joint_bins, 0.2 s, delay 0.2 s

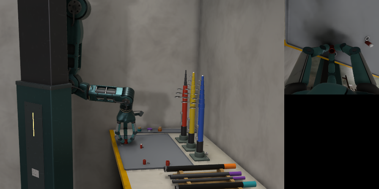R joints 56 -12 98 39 -93 80, 256 -138 24, 0 0 -100, -73 -68 0, 17, tips 0 -16 152, 15 9 152, -14 8 152. Torso joints 734. Base. Camera -1062 -1232 548, 79 59 -17, 61 -80 1

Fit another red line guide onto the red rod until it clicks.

126 129 148 130 114 145 0 128 128 128 128 128 128 128 128 128 128 128 128 128
